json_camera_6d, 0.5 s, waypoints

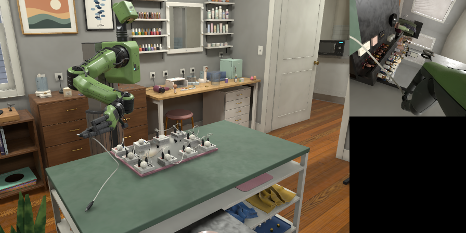R -290 59 911, -80 43 -42, 51 13 -85, 0, tips 13 35 124, 16 56 126, 7 45 65, -10 42 57. Base. Camera 1415, -2 -96 -29
{"arm": {"position": [-0.290, 0.059, 0.911], "rotation": [0.309, 0.894, 0.323, 0.511, 0.131, -0.850], "gripper": 0.000, "thumb": [0.013, 0.035, 0.124], "index": [0.016, 0.056, 0.126], "middle": [0.007, 0.045, 0.065], "ring": [-0.010, 0.042, 0.057]}, "base": [0.000, 0.000, 0.000]}

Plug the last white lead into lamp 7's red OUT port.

{"arm": {"position": [-0.315, -0.057, 0.898], "rotation": [0.298, 0.951, 0.080, 0.284, -0.009, -0.959], "gripper": 0.000, "thumb": [0.015, 0.050, 0.119], "index": [0.019, 0.042, 0.121], "middle": [0.007, 0.045, 0.063], "ring": [-0.010, 0.043, 0.056]}, "base": [0.000, 0.000, 0.000]}
